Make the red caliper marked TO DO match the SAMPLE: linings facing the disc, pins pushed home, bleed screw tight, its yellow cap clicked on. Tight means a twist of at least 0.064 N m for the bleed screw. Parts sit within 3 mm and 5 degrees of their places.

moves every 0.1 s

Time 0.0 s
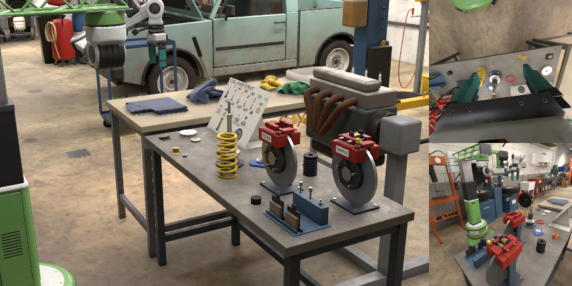C518 R440608835500600500454500589094e366585835

hold
B500498502
B499494507
B497488513
B496482519
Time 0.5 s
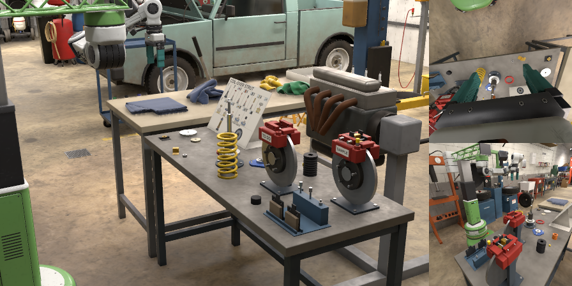C518 R437608834500600500451500587094e364585833

B495476526
B495470533
B494465538
B493460543
B492455549
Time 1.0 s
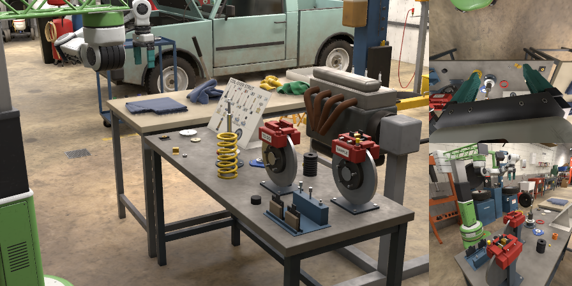C518 R425608830500600500439500579094e353585819

B491451553
B491447557
B491444560
B491443562
B491441564
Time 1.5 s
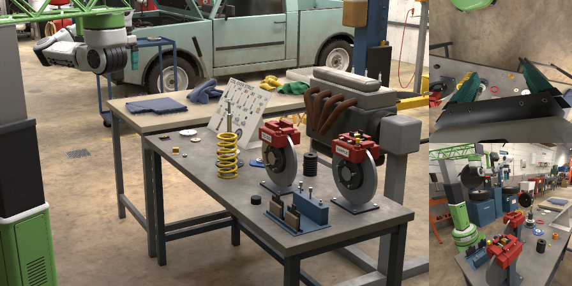C518 R407608819500600500422500563094e340585794

R500500500 B491440565
B490440565
B490440564
B491441563
B491442562
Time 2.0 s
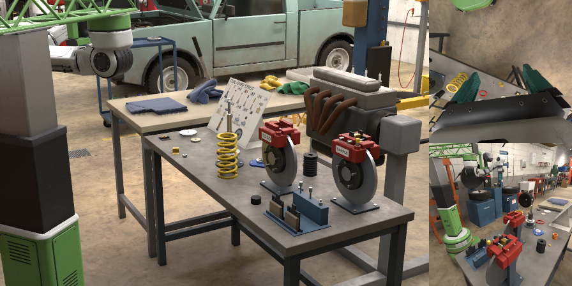C518 R393608805500600500410500544094e333585762

B491445559
B491449556
B492452552
B493455548
B493460543
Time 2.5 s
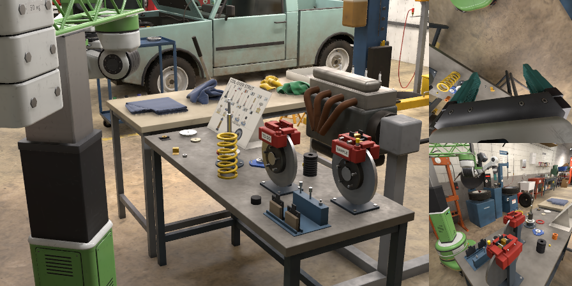C518 R382608789500600500403500523094e333585735

B493466537
B494471532
B496476526
B497483519
B498489512
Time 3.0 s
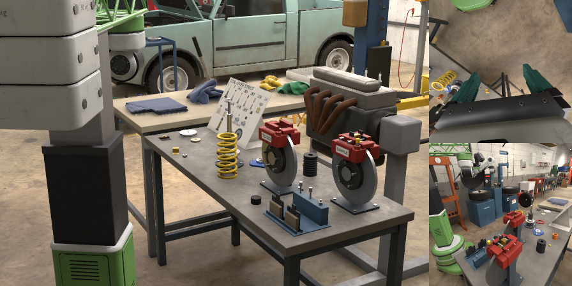C518 R378608780500600500401500513094e335585720

hold
hold
hold
hold
hold
hold
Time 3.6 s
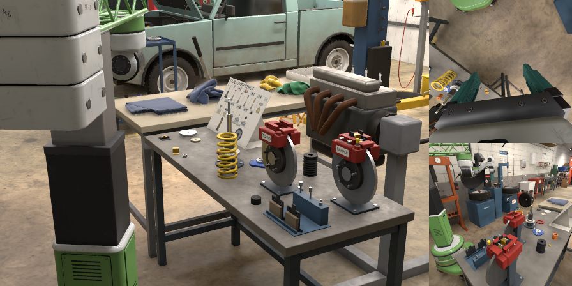C518 R378608780500600500401500512094e335585719

R503511496500500500460e498496490
R507524491500500500460e497489481
R510538487500499500460e497488476
R513548484e497488475
R515555481500499500500
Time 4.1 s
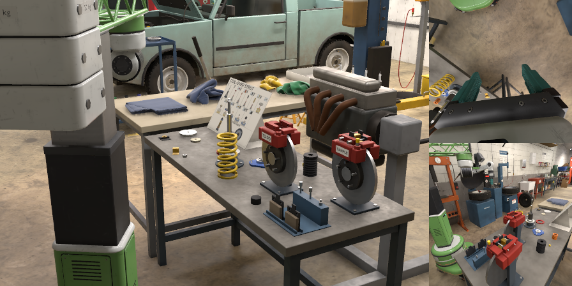C518 R382624775499600500401499511085e334581710

R517559480500498500460e499521485
R519561482500496499460e501529490
R520560483500496499460e504534495
R523560485500495500464
R526558487501495500500
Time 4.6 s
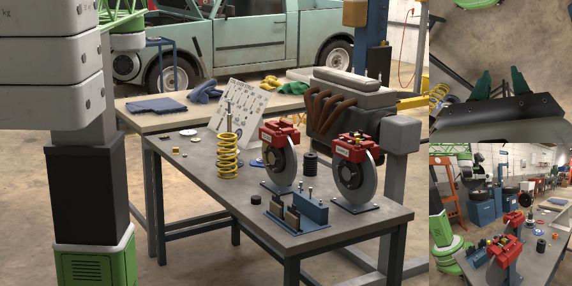C518 R392657766500600500400500505040e335597706

R532554491501495500500
R536548496500495500500
R540535502500495500500
R544521506500495500500
R551505510500496500500
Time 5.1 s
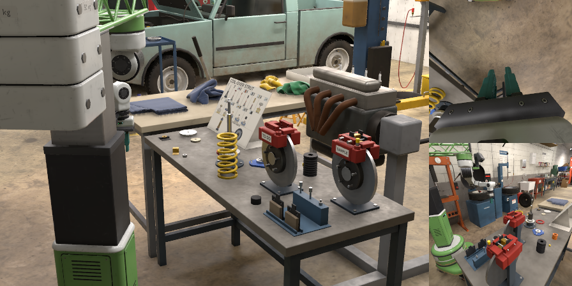C518 R412679764500600500400500495022e343618719

R558493512500495500500e530523564
R562484510500494500500e534507576
R563480505500495500500e539492581
R563480499500495500500e546484580
R564482494500494500500e554481575
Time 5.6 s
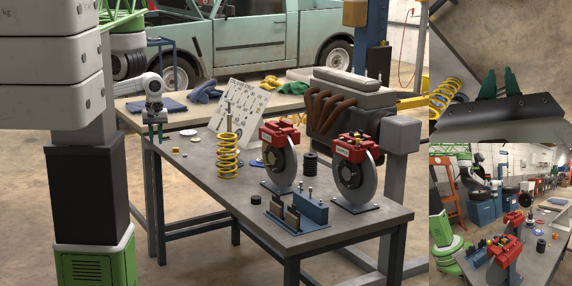C518 R445671768499600500401499486022e363621758

R565486489500494499500e563487564
R565490484500494499500e569487555
R563494479500494499500e573496542
R562498475500495499500e576504529
R561503472500495500500e576500524
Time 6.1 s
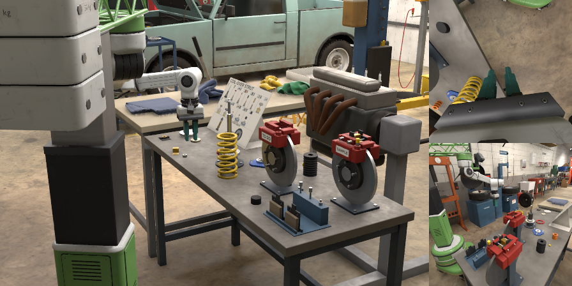C518 R479667758500600500403500475022e402617785

R560505470500494500500e576501515
R558508468500494499500e573509503
R557512466500495499500e570515493
R555514466500495499500e566515487
R554516465500494499500e563514482
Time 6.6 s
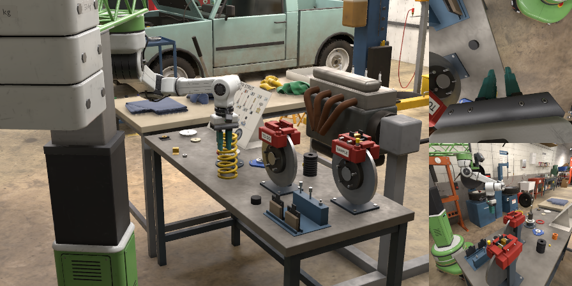C518 R510672741499600500406499465022e441621786

R553518464500495499500e560513477
R552520463501496499500e557511473
R551521462500497499500e554509470
R549521463500497499500e550508467
R544520466e541511465
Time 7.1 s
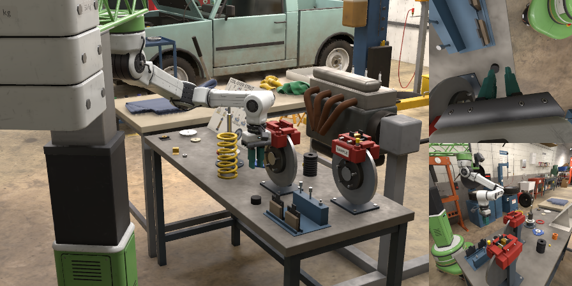C518 R537682720499600500409499458022e472626770

R538519471500499499500
R527515479
R519510486
R515508489
R513507490
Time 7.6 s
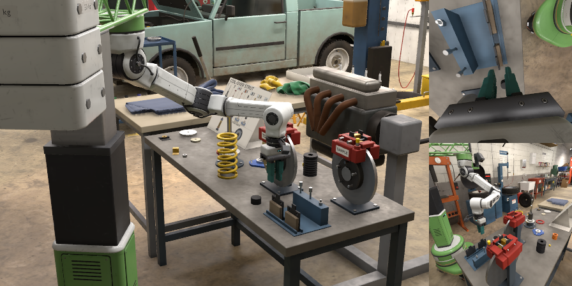C518 R551690708499600500410499457022e485629757

R508504494
hold
hold
R500500500
hold
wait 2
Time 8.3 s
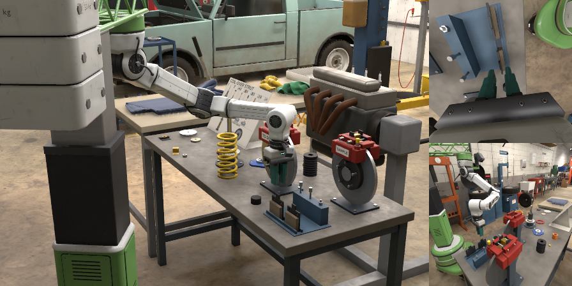C518 R554691707500600500410500457022e486629755

R500509501500499500500
R500519501
R500525500
R500525500e499507495
R499521501
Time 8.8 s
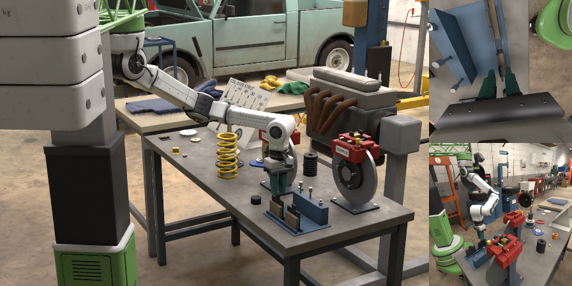C518 R553702707500600500410500456022e485633753

R500514501
R500508500
R500505500
hold
hold
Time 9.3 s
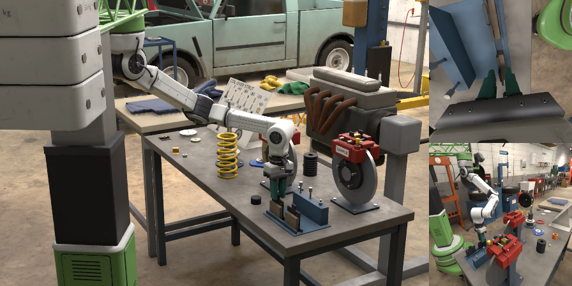C518 R554705707500600500410500456022e485634752

R500500500501500500478
hold
hold
R500499500
hold
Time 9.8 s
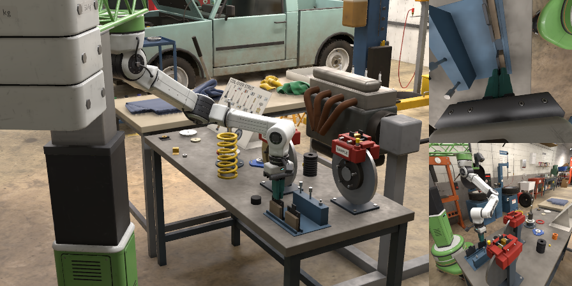C518 R554705707500600501410500456005e485634752

hold
hold
hold
R500488500
R500475500
R501459501499505500500e504483512
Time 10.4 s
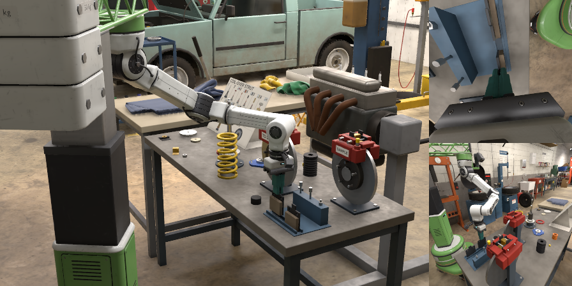C518 R554700707500600501410500456005e485633753

R500448501499512500500e507476515
R500441502499524499500e508470517
R500439504499535499500e508466517
R501441506499542499500e507465516
R501446507499546499500e506465515
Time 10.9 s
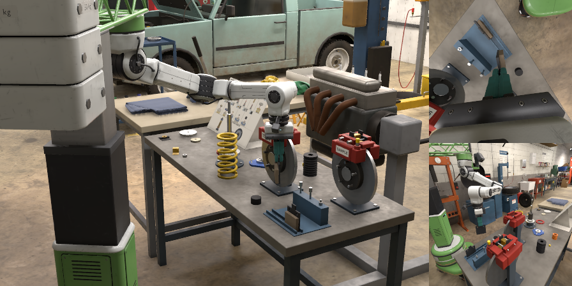C518 R554668710501600498401502513005e489617762

R501449509499547499500e504466514
R501450512499547498500e502467513
R501451515500547498500e499466514
R500453518500547498500e497469513
R501455521500547497500e494472513
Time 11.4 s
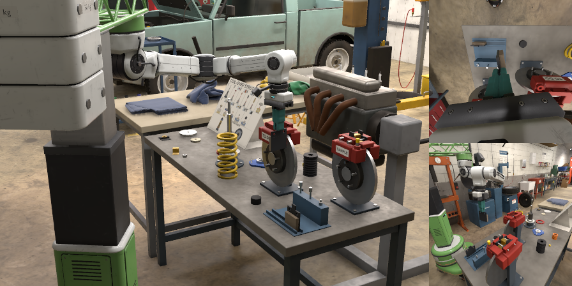C518 R554642717502600496447505585005e489599769

R501457526499546497500e491473514
R502461531500547497500e489475514
R502466536500547497500e488478513
R502473541501547496500e486482513
R502480545501547495500e483484514
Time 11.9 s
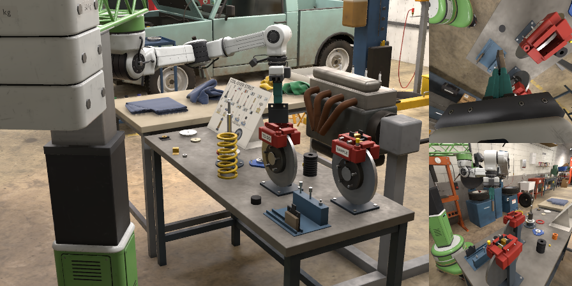C518 R555624736504600493531506595005e483587777

R502489547500546496500e481482514
R502496549501544496500e483487512
R502505552501540496500e485495510
R502513553501534496500e487504508
R501515546500523497500e489507506
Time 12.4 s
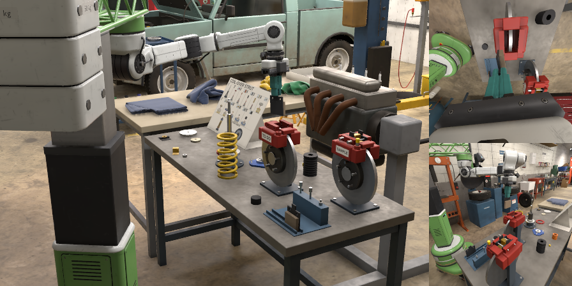C518 R557626764505599490586501551005e475583783

R501517534500513498500e492507504
R501516521501506499500
R500513510
R500507503
R500504501
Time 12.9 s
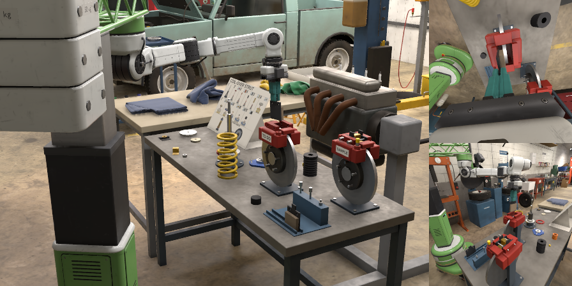C518 R557633772505599490590500544005e473586784

R500501500
R500500499
hold
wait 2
R500503500
R499508500
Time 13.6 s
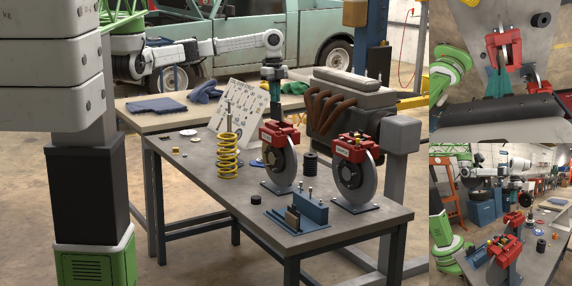C518 R557634772505599490590500544005e473587784

R499511500
R499510499
R499508499
R498506500
R497503501
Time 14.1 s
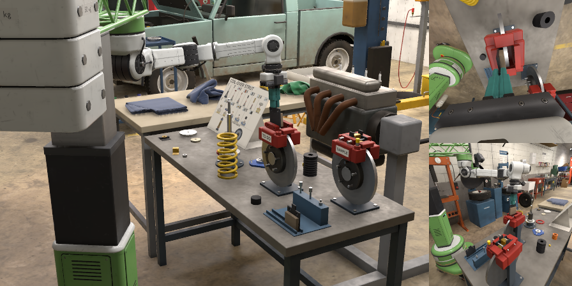C518 R556639772505599490590500544005e472590784

R497502501501500500500
R499503499504500502500
R501504496506500504500
R502506496506500504500
R501509497504500503500
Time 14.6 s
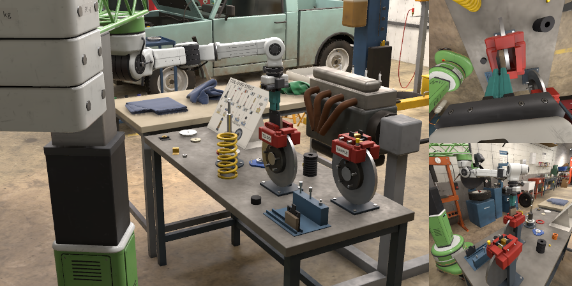C518 R557642771502600498590500544005e474589783

R500513498
R500516498
R500517499
R500518499e501507498
R500516499
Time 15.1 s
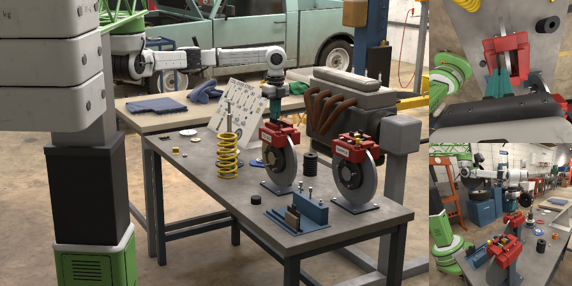C518 R557651770500600499590500544005e475594782

R500512499
R500508500
R500504500
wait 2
R500500499500500500511
hold
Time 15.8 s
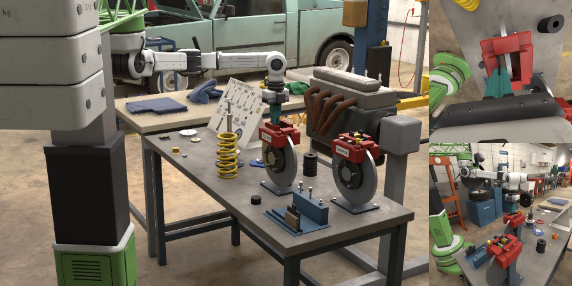C518 R557655770500600499590500544005e475595781

hold
hold
R500500500
hold
hold
hold
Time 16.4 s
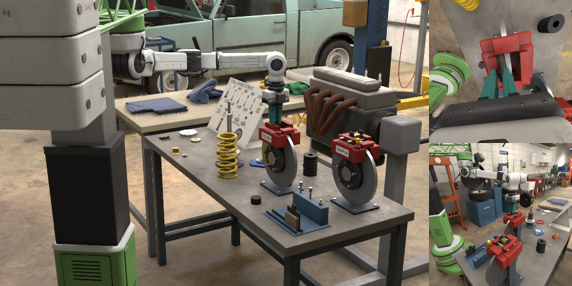C518 R557655770500600499590500544016e475596781

R500490500500500500506
R500482498
R501482491
R502489481
R504494465e508497495
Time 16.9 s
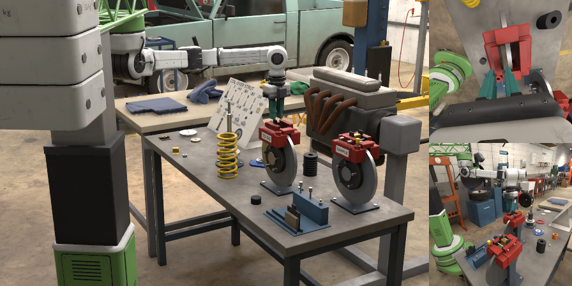C518 R558649765500600499590500544022e476593781

R505497451e514498491
R506501442e518502487
R506505437e522505483
R506508436e525508479
R506511436500500500500e528508475
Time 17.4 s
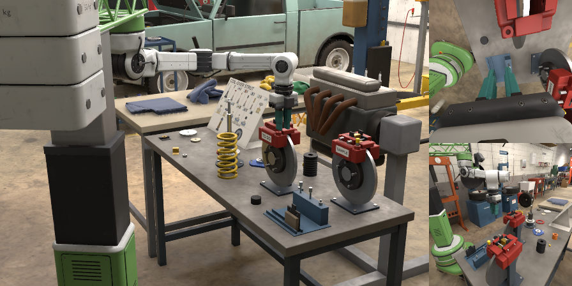C518 R561651732500600500590500544022e486594773

R506515437e527509473
R506519439500500500500e527511470
R506524441e525514468
R506529443500500500500e523517466
R505536448e520518466
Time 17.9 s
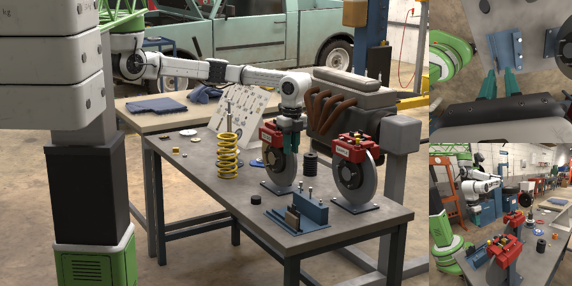C518 R564664700500600500590500544022e500601757

R504542453
R504546464
R503547474
R502541485
R501532492
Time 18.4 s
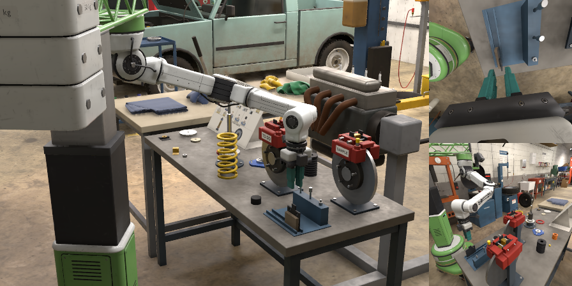C518 R565685686499600500590500544022e505613741

R500523497
R500516499
R500508500
R500504501
hold
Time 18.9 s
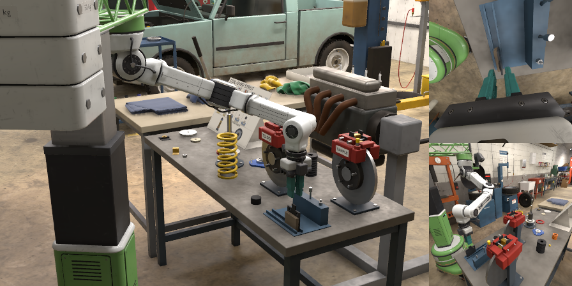C518 R565693685500600500590500544022e505617739

hold
hold
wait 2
R500508499e501500498
R499516499
R499521499
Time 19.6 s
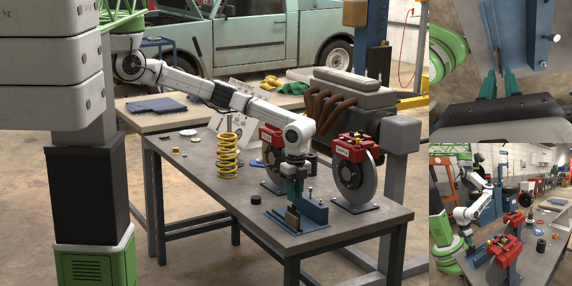C518 R565698685500600500590500544022e505618738

R499521500
R500517500
R500511500
R500506500
R500503500
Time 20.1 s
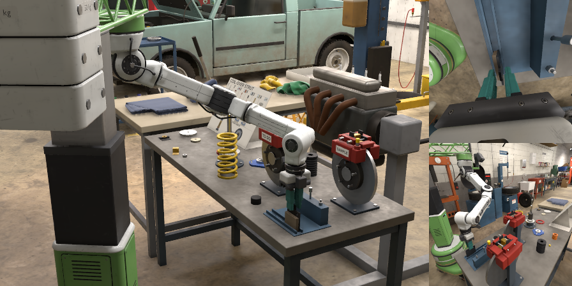C518 R565705685500600500590500544022e504622735

R500502500
hold
hold
R500499500500500500478
hold
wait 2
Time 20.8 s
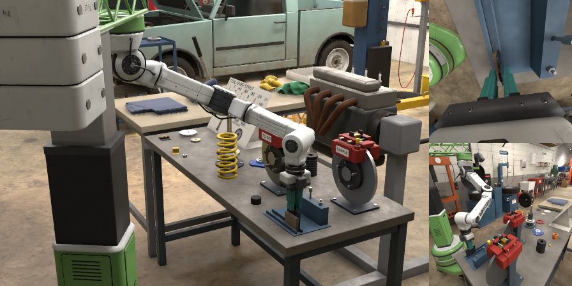C518 R565705685500600500590500544013e504622735

hold
hold
hold
hold
R500489500
R500475500
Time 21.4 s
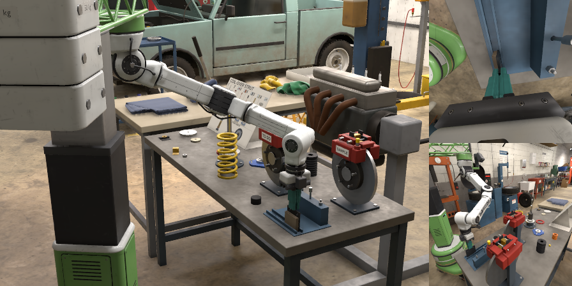C518 R565704685500600500590500544005e504622736

R500459502e505479513
R500448504
R500439510
R500436515499500500500
R500436522498500499500e496469527
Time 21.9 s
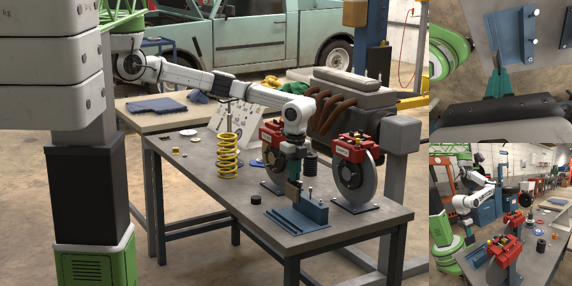C518 R565676689501600499590500544005e505609746

R500438527e494468527
R500440533498500500500e491469527
R500444538498500500500
R500448544498500499500
R500452547
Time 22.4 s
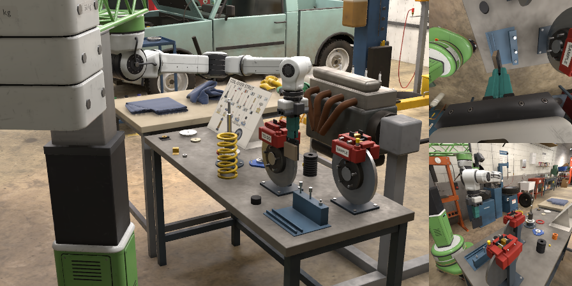C518 R565646707502600496590500544005e499594760

R500457552499500499500e480478526
R500463555498500499500e480479524
R499470559498500499500e478485523
R499476562498500499500e478487521
R499484564e479491518
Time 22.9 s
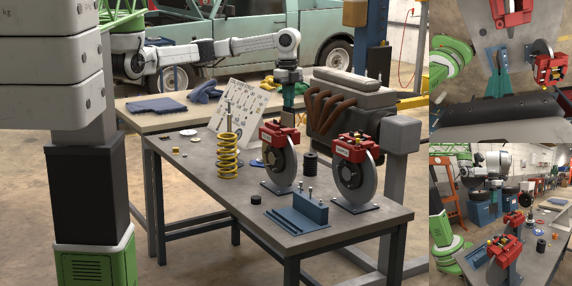C518 R565627738504600493590500544005e488584773

R500491565499500499500e481494515
R500500563e486497511
R499506559499500500500e488500508
R499510547e492501505
R500512535
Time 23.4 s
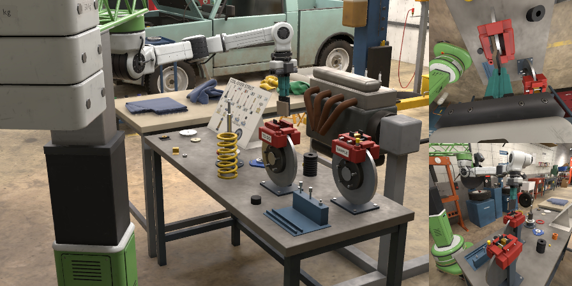C518 R565628770504599490590501544005e481583779

R500512521
R500511510
R500508503
R500504500
hold
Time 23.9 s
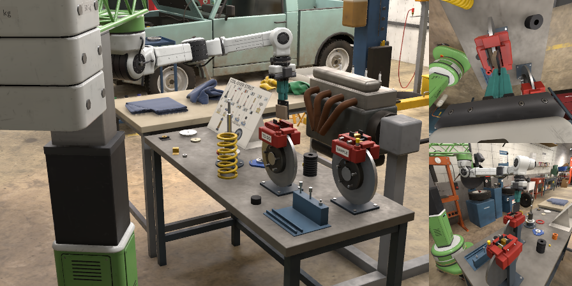C518 R565633776504599491590500544005e481585779

hold
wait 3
R500503500
R501508501500499499500
R501511501
R500510500500500500500
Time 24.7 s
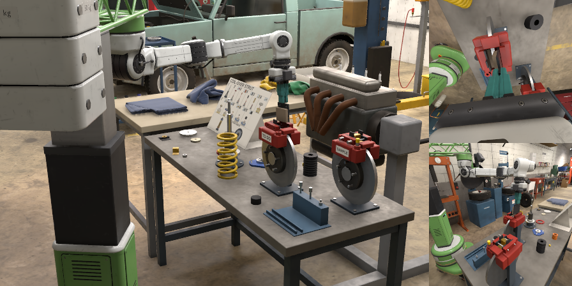C518 R565636776505599491589499545005e480587779

R500508500
R501506501
R501503502
R501501502501500501500
R501502500504500502500
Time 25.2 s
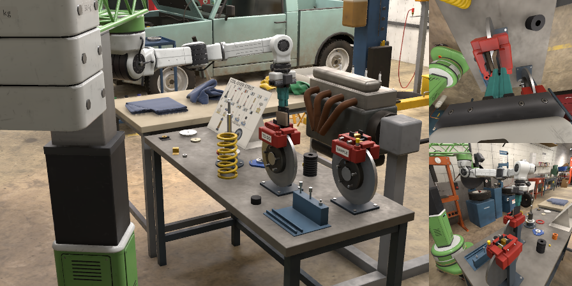C518 R565640777504600491590500544005e481589778

R502504497507500503500
R502507497507500502500
R502510498505500501500
R501513498
R500516499501500500500
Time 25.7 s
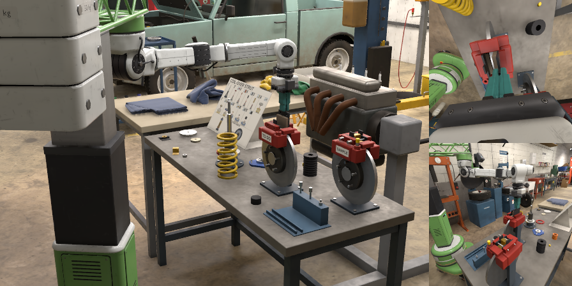C518 R566645775500600500590500544005e484589776

R500517499
R500518499
R500516499
R500511500
R500507500e499500500
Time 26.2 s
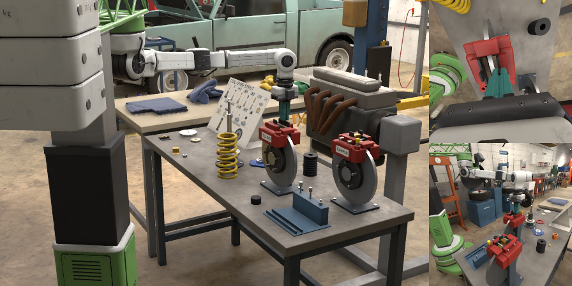C518 R566653775500600500590500544005e483594776

R500505500
hold
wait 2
R500499500500500500511
hold
hold
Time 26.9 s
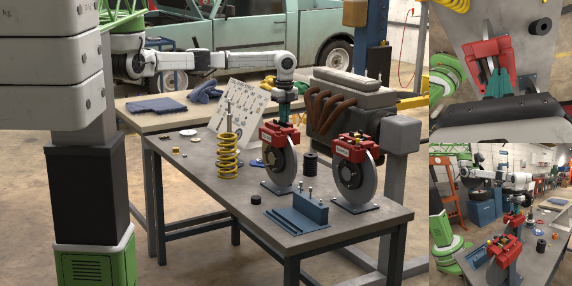C518 R566655775500600500590500544005e484594776

hold
hold
hold
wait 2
R500489500
R500477500
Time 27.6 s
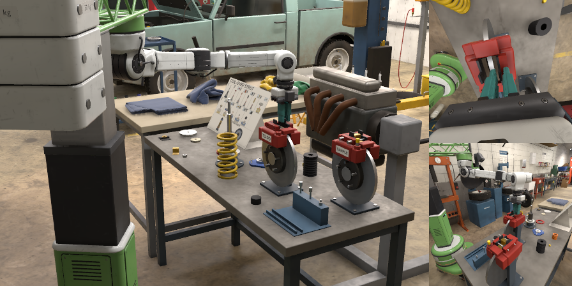C518 R566653775500600500590500544016e484593776

R500468499
R500466499
R500472500
R500480500
R499489500
